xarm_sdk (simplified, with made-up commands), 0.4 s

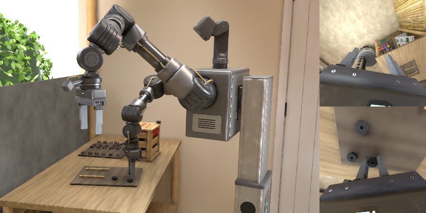R 455 32 37, 0 0 -100, 69 -72 0, 26. L 280 611 382, -1 0 -100, 89 -46 -1, 80. Base. Camera -362 1524 618, 41 -90 -15, -91 -41 2
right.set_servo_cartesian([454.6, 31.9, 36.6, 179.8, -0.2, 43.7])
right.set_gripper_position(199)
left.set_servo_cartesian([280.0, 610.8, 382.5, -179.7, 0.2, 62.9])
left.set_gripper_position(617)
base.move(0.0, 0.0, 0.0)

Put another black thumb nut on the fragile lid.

right.set_servo_cartesian([462.1, -20.3, 97.2, 179.9, -0.1, 53.4])
right.set_gripper_position(0)
left.set_servo_cartesian([279.7, 610.6, 382.6, -179.7, 0.2, 62.9])
base.move(-0.2, 0.0, 0.0)
